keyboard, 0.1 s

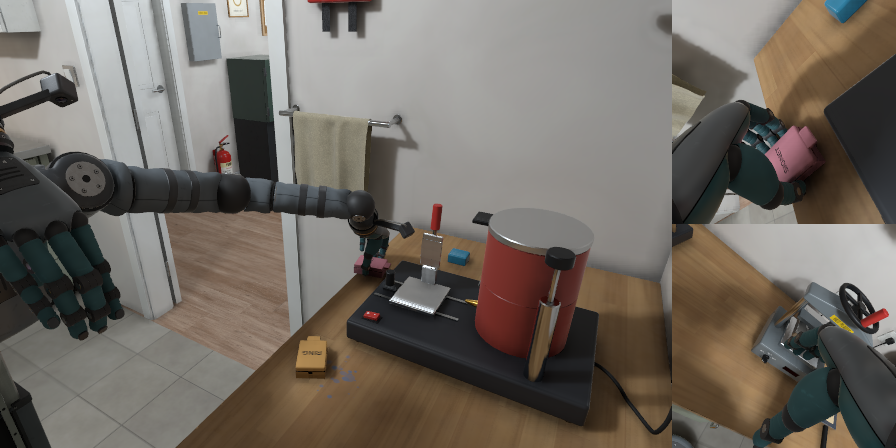R -256 232 348, 0 100 0, 86 0 -52, 96, tips 15 -12 123, 21 106 124, 4 106 125, -13 107 122, -28 104 102. L 77 539 911, -14 99 8, -48 0 -88, 50, tips 15 -13 125, 21 -81 126, 4 -76 126, -13 -76 122, -28 -77 109. Camera 557, -1 43 90, 100 2 0

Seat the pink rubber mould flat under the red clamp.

L> x2 index 0 2 0 ring 0 2 0 little 0 2 0
